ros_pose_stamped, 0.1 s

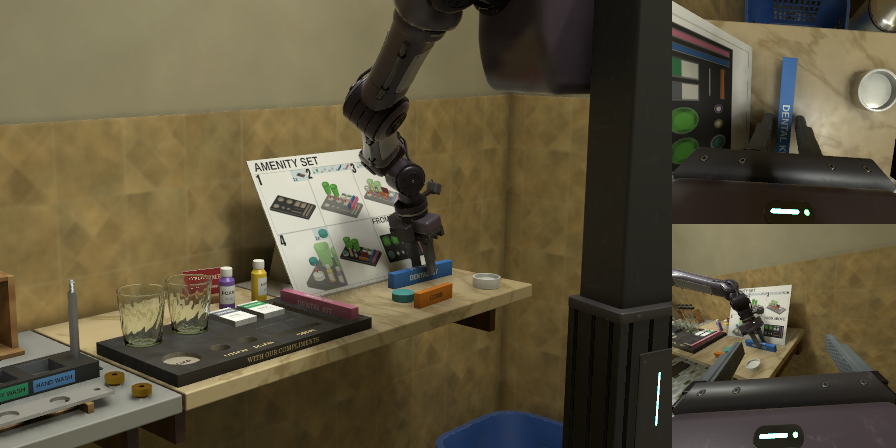R 358 -407 1039, 70 71 -7, 71 -70 -3, 110. L 529 -41 832, 9 -30 -95, -96 -28 0, 30. Base. Camera -1122 1030 1290, 87 -45 -18, -46 -89 0
right_pose: {position: {x: 0.3582, y: -0.4073, z: 1.0390}, orientation: {x: -0.680, y: -0.270, z: -0.625, w: 0.273}}
right_gripper: {position: 0.1100}
left_pose: {position: {x: 0.5286, y: -0.0415, z: 0.8318}, orientation: {x: 0.790, y: -0.592, z: 0.128, w: 0.094}}
left_gripper: {position: 0.0304}
base: {forward: 0.0000, left: 0.0000, turn_left: 0.000}

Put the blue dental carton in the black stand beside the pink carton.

right_pose: {position: {x: 0.3579, y: -0.4072, z: 1.0388}, orientation: {x: -0.679, y: -0.270, z: -0.625, w: 0.273}}
left_pose: {position: {x: 0.5279, y: -0.0414, z: 0.8277}, orientation: {x: 0.790, y: -0.593, z: 0.128, w: 0.094}}
base: {forward: -0.0001, left: -0.0002, turn_left: 0.000}
